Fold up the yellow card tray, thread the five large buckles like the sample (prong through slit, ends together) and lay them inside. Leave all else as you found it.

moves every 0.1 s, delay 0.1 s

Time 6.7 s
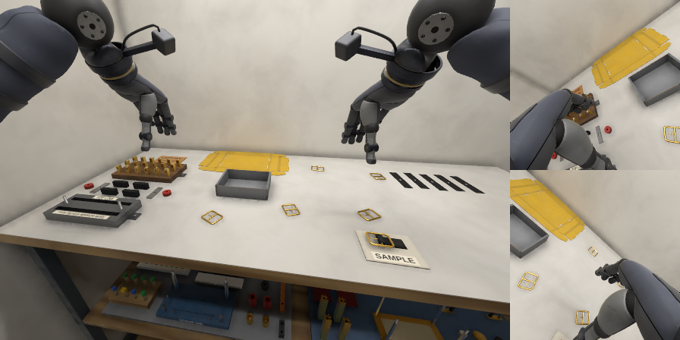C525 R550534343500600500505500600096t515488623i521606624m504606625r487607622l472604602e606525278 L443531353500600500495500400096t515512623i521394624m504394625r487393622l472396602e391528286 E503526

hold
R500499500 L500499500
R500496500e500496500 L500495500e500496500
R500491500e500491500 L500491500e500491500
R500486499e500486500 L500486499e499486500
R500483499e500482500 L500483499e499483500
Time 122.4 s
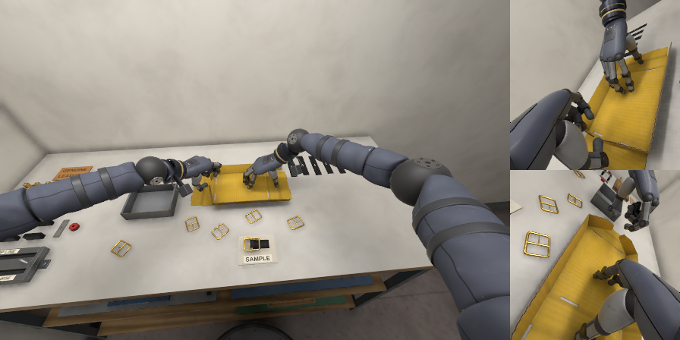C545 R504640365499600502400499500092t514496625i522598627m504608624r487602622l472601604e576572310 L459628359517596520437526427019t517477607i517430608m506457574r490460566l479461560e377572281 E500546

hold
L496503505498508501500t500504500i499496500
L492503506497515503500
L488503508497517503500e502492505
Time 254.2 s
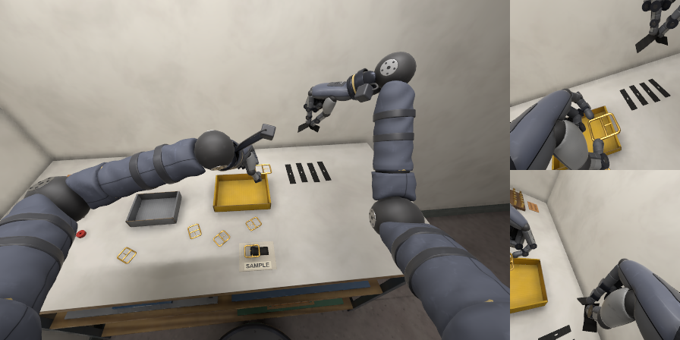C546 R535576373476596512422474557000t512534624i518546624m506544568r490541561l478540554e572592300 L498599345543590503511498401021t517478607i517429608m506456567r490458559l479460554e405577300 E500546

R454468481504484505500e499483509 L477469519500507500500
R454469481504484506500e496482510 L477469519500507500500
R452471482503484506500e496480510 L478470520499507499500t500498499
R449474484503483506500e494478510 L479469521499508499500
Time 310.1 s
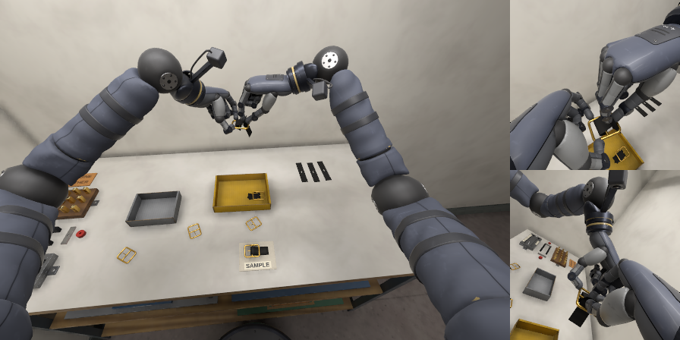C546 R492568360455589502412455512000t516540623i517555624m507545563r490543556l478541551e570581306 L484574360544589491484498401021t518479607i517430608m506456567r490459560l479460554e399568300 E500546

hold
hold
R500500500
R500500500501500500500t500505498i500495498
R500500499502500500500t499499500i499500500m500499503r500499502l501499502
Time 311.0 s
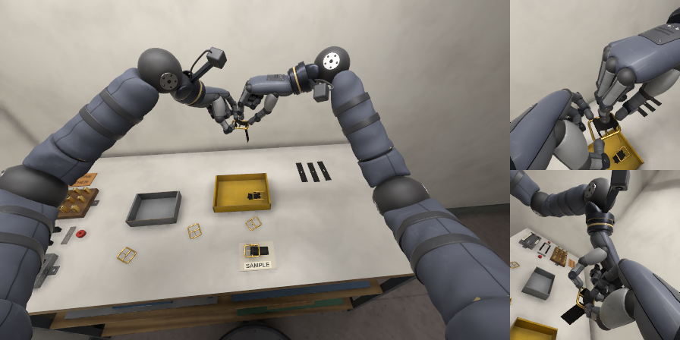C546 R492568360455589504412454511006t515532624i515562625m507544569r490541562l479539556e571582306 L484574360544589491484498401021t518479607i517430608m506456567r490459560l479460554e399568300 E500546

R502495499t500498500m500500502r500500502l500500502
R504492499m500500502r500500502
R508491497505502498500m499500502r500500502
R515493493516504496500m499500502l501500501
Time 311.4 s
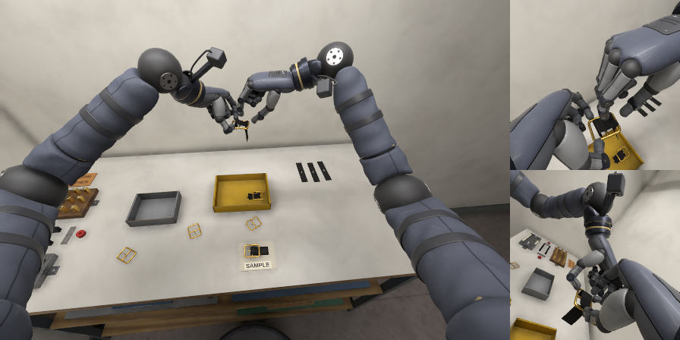C546 R494565360455589505411455511011t515528624i515565625m507544572r490541564l478539559e572581306 L484574360544589491484498401021t518479607i517430608m506456567r490459560l479460554e399568300 E500546

R519497488525506494500m500500502r500499501
R517502486528507493500r500499501
R511507486529507493500m500500501
R505511487529507493500
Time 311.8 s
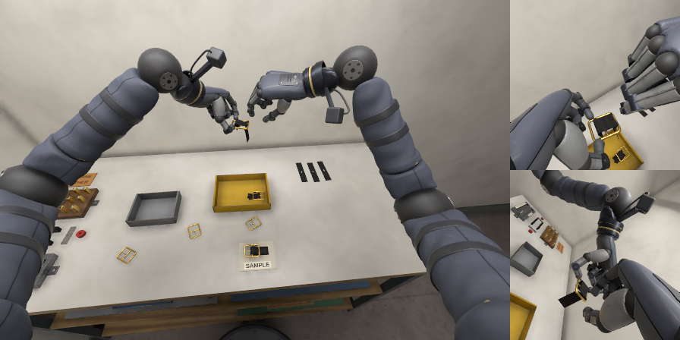C546 R501564356465584541408460504011t515528624i515566625m506543574r490540566l479539559e582584301 L484574360544589491484498401021t518479607i517430608m506456567r490459560l479460554e398568300 E500546

R501513488529507493500
R500514488529507493500
R499515488529507493500
R498516489528507493500
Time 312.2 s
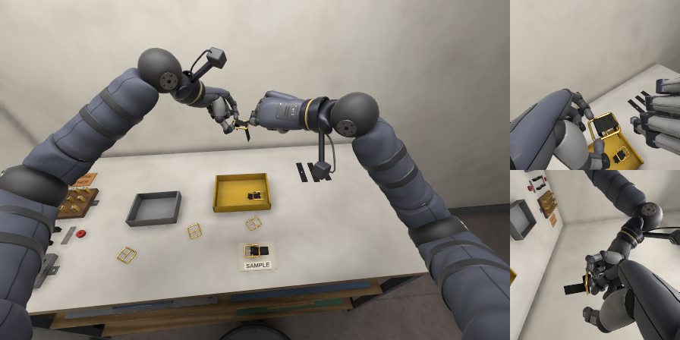C546 R502569352480561577405470498011t515528624i515566625m506543574r490540566l479539559e590593292 L484574360544589491484498401021t518479607i517430608m506456567r490459560l479460554e399568300 E500546

R496516491528507493500
R495516493529508493500
R494516494530508493500e487538466
R493516495529507492500e483539462
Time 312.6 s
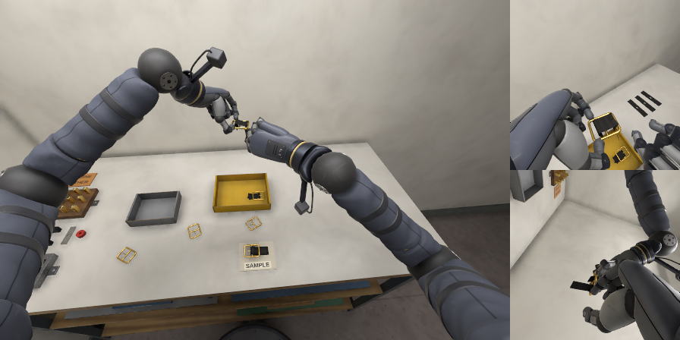C546 R501575349494524597402481499011t515528624i515566625m506543574r490540566l479539559e590606281 L484574360544589491484498401021t518479607i517430608m506456567r490459560l479460554e399568300 E500546

R492516496529507492500e479537460
R490515498530508493500e473535457
R488513502530508493500e463533455
R486510505530508493500e448531454
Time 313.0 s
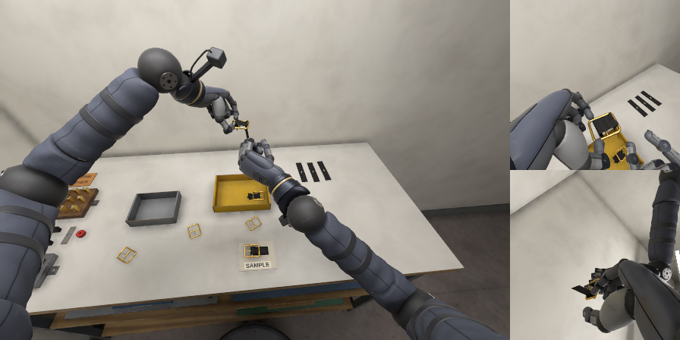C546 R497580348505481598400491504011t515528624i515566625m506543574r490540566l479539559e580622264 L484574360544589491484498401021t518479607i517430608m506456567r490459560l479460554e398568300 E500546

R485508508527507493500e435525456
R485505510521505494500
R488501509515504496500
R494499505
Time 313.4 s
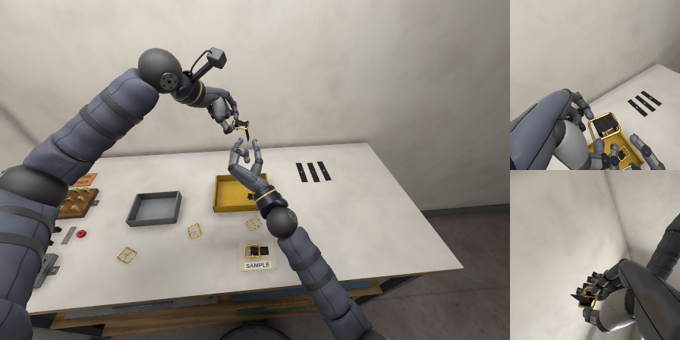C546 R492582351510448585401498511011t515528624i515566625m506543574r490540566l479539559e556633246 L484574360544589491484498401021t518479607i517430608m506456567r490459560l479460554e399568300 E500546

hold
hold
hold
hold
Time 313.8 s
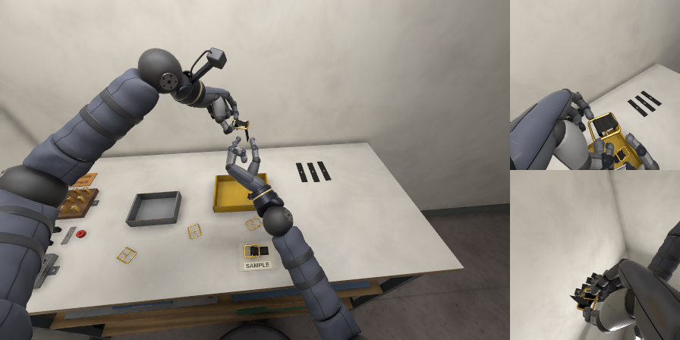C546 R491582352511445583401499512011t515528624i515566625m506543574r490540566l479539559e548633244 L484574360544589491484498401021t518479607i517430608m506456567r490459560l479460554e398568300 E500546

hold
R499499500
hold
hold
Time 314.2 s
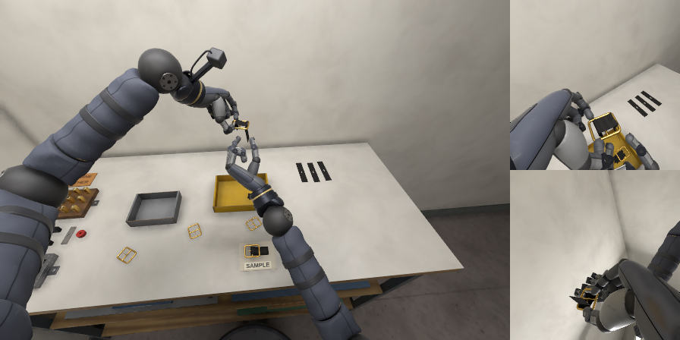C546 R491581352511445583401499512011t515528624i515566625m506543574r490540566l479539559e549633244 L484574360544589491484498401021t518479607i517430608m506456567r490459560l479460554e399568300 E500546

hold
R500494507498500499500t500503500i500499500
R501488514496500498500t500504499i500498499 Lt499495498i501507498
R503488515t501513497i501488497m500500498r500501498l500500498 Lt499492498i501509497m500500498r500499499l500500499
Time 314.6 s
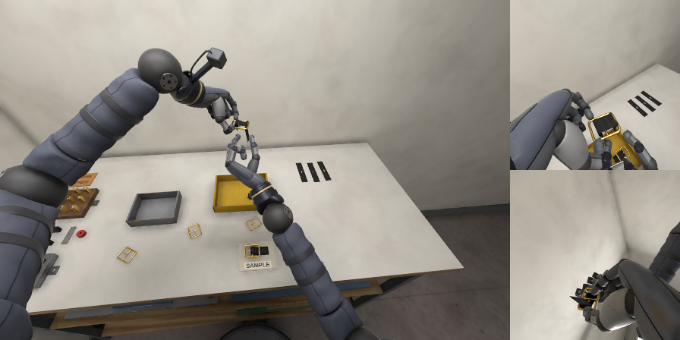C546 R491579354510446584401500512009t515530624i515565625m506543574r490540566l479539559e551633248 L484574360544589491484498401021t518479607i517430608m506456567r490459560l479460554e399568300 E500546

R503491512t500501500i500499500m500501500r500501500l500499500 Lm500500497r500499498l500499498
R500495506t501509497i501492498m500500499r500500499l500500499 Lt500492497
R499498501t499495502i499503502m500500501r500500501l500500501 Lt501492497m500499498r499499498
Rt500504499i500496499m500499500r500499500l500501500 Lm500499498r499499498l500499499
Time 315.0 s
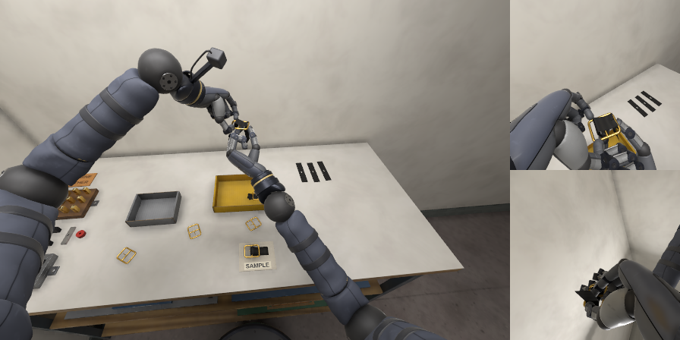C546 R491576358510447585401501512000t516538622i516558623m506544573r490540565l479539559e556630257 L484574360544589491484498401021t517478607i517430608m506456565r490458558l478459552e398568300 E500546

Rt499494502i499504502m500500501r500500501l500500501
Rt500496501
hold
R500500500
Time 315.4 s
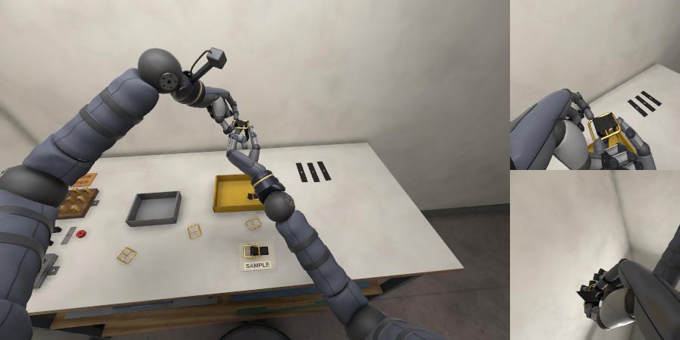C546 R491576358510447585401501512004t515533624i515560625m506543574r490540566l479539559e556630257 L484574360544589491484498401021t517478607i517430608m506455563r490457556l478458551e398568300 E500546

R501500500
hold
Ri500501500
R500500500
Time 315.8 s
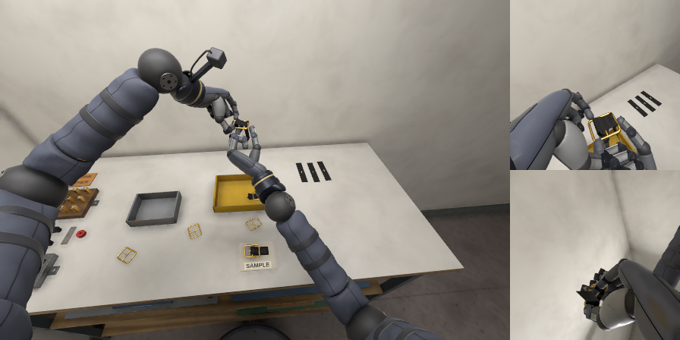C546 R491577358510447584401501512005t515532624i515561626m506544574r490540566l479539560e557630257 L484574360544589491484498401021t517478607i517430608m506455563r490457556l478458551e399568300 E500546

hold
Rt500505500i500495500
hold
Rt500505500i501494500
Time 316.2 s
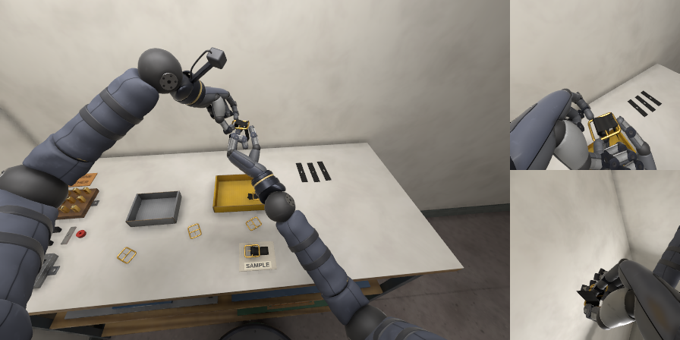C546 R491577358510447584401501512002t515534624i516559626m506544574r490540566l479539560e557630257 L484574360544589491484498401021t517478607i517430608m506455563r490457556l478458551e399568300 E500546

Rt500505500i501494500
Rt500505500i501494500
Rt500505500i501494499
Rt500506500i501493498
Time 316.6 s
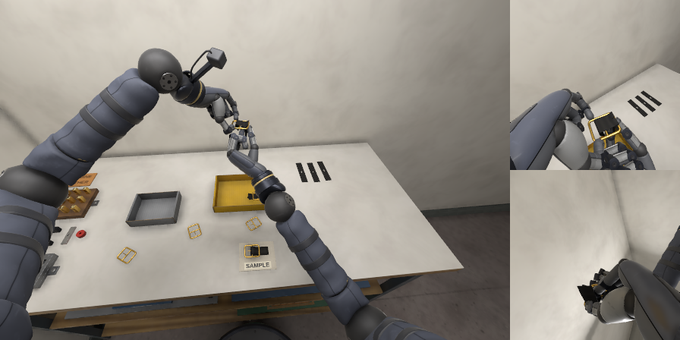C546 R491577358510447584401501512000t515539625i516554626m506544574r490540566l479539560e557630257 L484574360544589491484498401021t517478607i517430608m506455563r490457556l478458551e399568300 E500546

R499502499i500497499
R496502499t501508497i501492497m500500499r500500499
R494502500t501513495i502487495m500500497r500500497l500500498
R493501500t502516494i503485495l501500497
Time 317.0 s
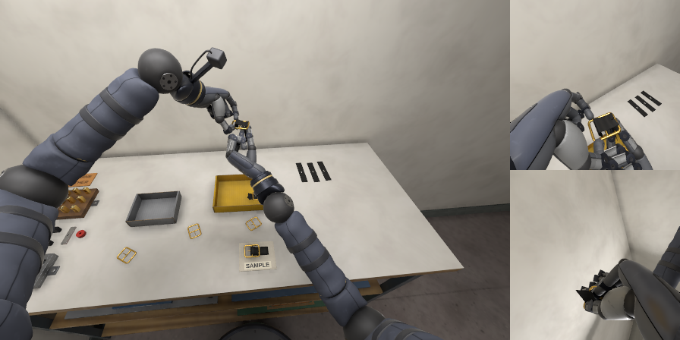C546 R490577358510447584401501512000t515538626i517552626m506544574r490540565l479539559e555630256 L484574360544589491484498401021t517478607i517430608m506455563r490457556l478458551e398568300 E500546

R494500501t501518494i502486495m500500497r500500497
R496500501m500500497r500500497l501501497
R497500500m500500497r500500497
R497500499m500500497r500500497l500500498
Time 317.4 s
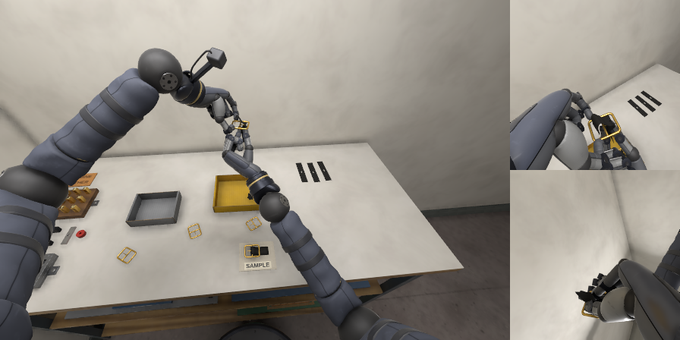C546 R488577358510447584401501512000t515538626i517551625m506544569r490540561l479540556e553630256 L484574360544589491484498401021t517478607i517430608m506455563r490457556l478458551e399568300 E500546

R497500500m500500497r500500497l500500498
R498500501m500500497l500500498
Rm500500497r500501498l500501498
Rm500500497l500501498
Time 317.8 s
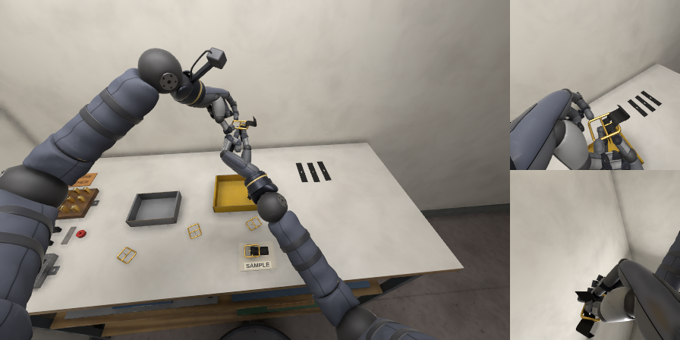C546 R487577359510447584401501512000t515538626i517551625m506544566r491540558l479540553e552630256 L484574360544589491484498401021t517478607i517430608m506455563r490457556l478458551e399568300 E500546

Rm500501498r499501499
Rr499501499l500501499
Rm500501499
Rr500501499
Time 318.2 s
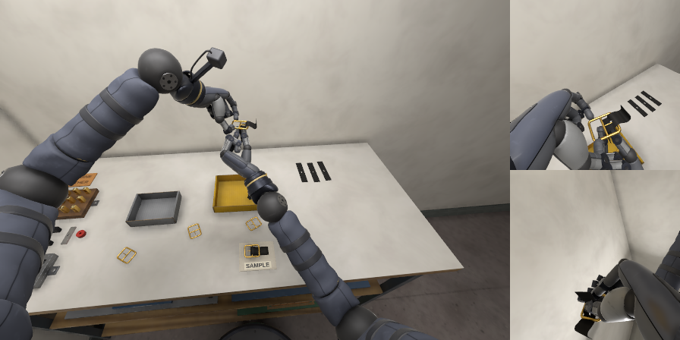C546 R487577359510447584401501512000t515538626i517551625m506545563r490542557l478541551e552630256 L484574360544589491484498401021t517478607i517430608m506455563r490457556l478458551e399568300 E500546

Rr500501499
hold
R502499499
R506498499
R509498499
R511498499
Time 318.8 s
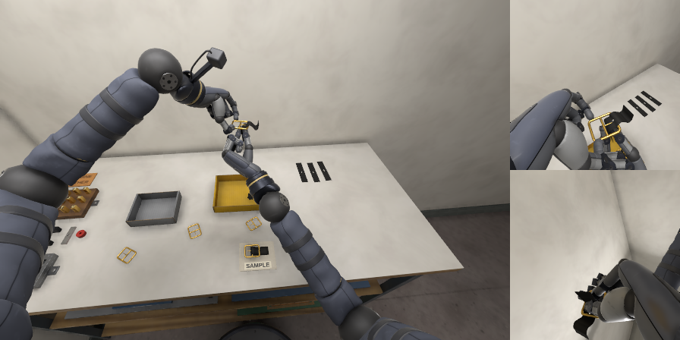C546 R489577358510447584401501512000t515538626i517551625m506545562r490542556l478542551e553630257 L484574360544589491484498401021t517478607i517430608m506455563r490457556l478458551e399568300 E500546

R509498499
Rr500501500
hold
hold
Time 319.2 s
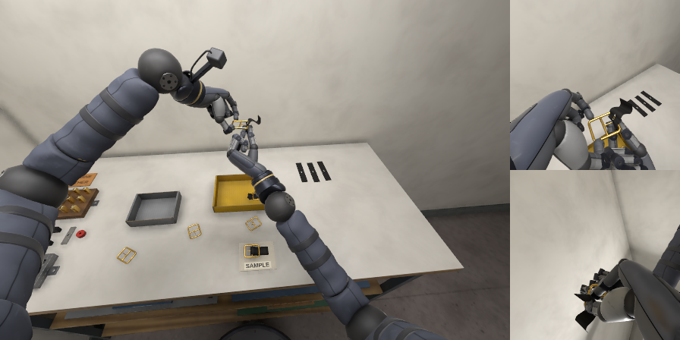C546 R491576358510447585401501512000t515538626i517551625m506545562r490543556l478542551e557630257 L484574360544589491484498401021t517478607i517430608m506455563r490457556l478458551e398568300 E500546

hold
hold
hold
hold
hold
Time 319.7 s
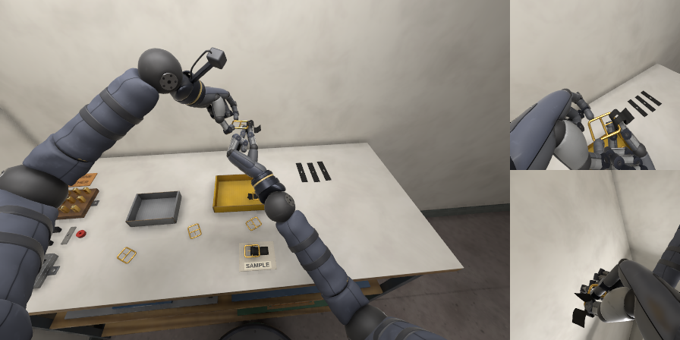C546 R491576358510447584401501512000t515538626i517551625m506545562r490543556l478542551e557630257 L484574360544589491484498401021t517478607i517430608m506455563r490457556l478458551e398568300 E500546

R499500499500500498500
R497500498500500497500
R496500499501500498500
R495500499
